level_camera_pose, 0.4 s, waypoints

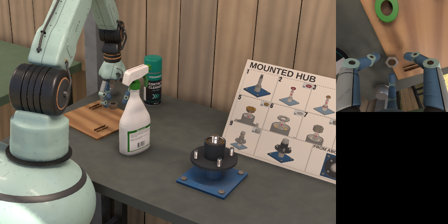R -172 818 1797, 0 100 -1, -100 0 6, 62, tips 0 -39 147, 34 19 147, -33 20 147. Base. Camera 856, 1 43 90, 100 -2 0
R457705699500600499400500506062t500500500i500500500m500500500 B500500500

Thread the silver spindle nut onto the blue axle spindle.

R457707699500600499400500505062 B499501500
